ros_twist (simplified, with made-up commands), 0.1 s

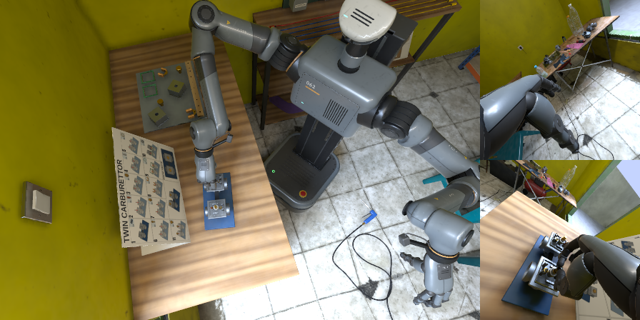R 560 -160 120, 0 -1 -100, 78 63 -1, 0, tips 17 36 107, 25 56 109, 6 44 65, -13 41 58. L 423 509 239, 1 0 -100, -64 -77 0, 96, tips 17 13 122, 29 -106 123, 6 -107 125, -18 -107 121. Base. Camera 710 148 1064, -27 -28 -92, -66 75 -3

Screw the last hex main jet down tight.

right_twist: {linear: {x: -0.003, y: -0.004, z: 0.000}, angular: {x: 0.01, y: -0.06, z: -1.35}}
right_gripper: {position: 0.000}
right_thumb: {thumb_x: 0.000, thumb_y: 0.000, thumb_z: 0.000}
right_index: {index_x: 0.000, index_y: 0.000, index_z: 0.000}
right_middle: {middle_x: 0.000, middle_y: 0.010, middle_z: -0.015}
right_ring: {ring_x: 0.000, ring_y: 0.000, ring_z: 0.000}
left_twist: {linear: {x: 0.000, y: 0.000, z: 0.000}, angular: {x: 0.00, y: 0.00, z: 0.00}}
left_gripper: {position: 0.096}
left_thumb: {thumb_x: 0.000, thumb_y: 0.000, thumb_z: 0.000}
left_index: {index_x: 0.000, index_y: 0.000, index_z: 0.000}
left_middle: {middle_x: 0.000, middle_y: 0.000, middle_z: 0.000}
left_ring: {ring_x: 0.000, ring_y: 0.000, ring_z: 0.000}
cmd_vel: {linear: {x: 0.000, y: 0.000}, angular: {z: 0.00}}
